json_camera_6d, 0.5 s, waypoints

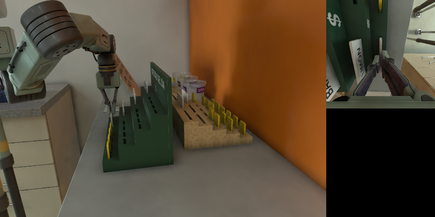R -200 5 933, 3 95 30, -99 8 -14, 4. Base. Camera 359, -4 -95 -30
{"arm": {"position": [-0.200, 0.005, 0.933], "rotation": [0.161, 0.295, -0.942, -0.987, 0.079, -0.144], "gripper": 0.004}, "base": [0.000, 0.000, 0.000]}

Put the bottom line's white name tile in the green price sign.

{"arm": {"position": [-0.200, 0.013, 0.936], "rotation": [0.160, 0.295, -0.942, -0.987, 0.078, -0.143], "gripper": 0.000}, "base": [0.000, 0.000, 0.000]}
